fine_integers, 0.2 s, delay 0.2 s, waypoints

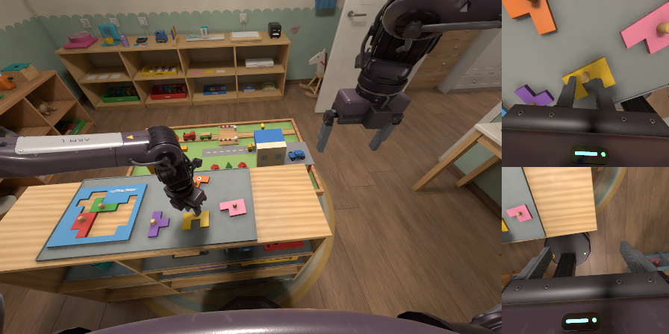R 425 -238 338, 0 0 -100, 0 -100 0, 110. L 430 170 62, 0 1 -100, -46 -89 -1, 29. Base. Camera 123 -14 624, 65 -2 -76, -4 -100 -1
42522,-23830,33801,-31409,-7,1,11000,43043,17011,6166,-30472,7393,-14,2932,0,0,0

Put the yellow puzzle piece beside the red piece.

42501,-23878,33883,-31417,5,12,11000,43070,16983,4276,-30490,7429,-9,2232,4,9,-4
